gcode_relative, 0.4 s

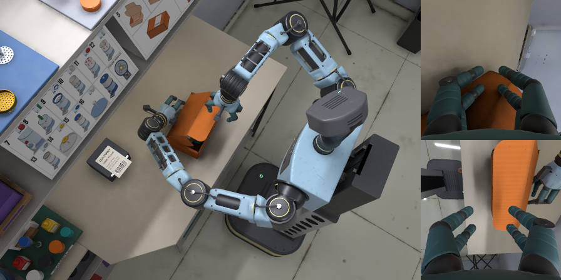R 401 -9 225, 10 0 -99, 99 5 10, 58, tips 18 -37 131, 19 37 131, -19 37 131, -19 -36 131. L 592 -12 55, -4 -82 -58, 3 -58 82, 24, tips 19 20 131, 19 -20 131, -19 -20 131, -19 20 131. Base. Camera 225 529 1491, 12 -31 -94, -88 -48 5

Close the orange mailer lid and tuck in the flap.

T1 G91 G1 X43.2 Y1.6 Z-0.2 A-0.1 B3.8 C0.0 S57.4
T2 G91 G1 X0.4 Y0.1 Z-0.1 A0.0 B0.0 C0.0 S24.0
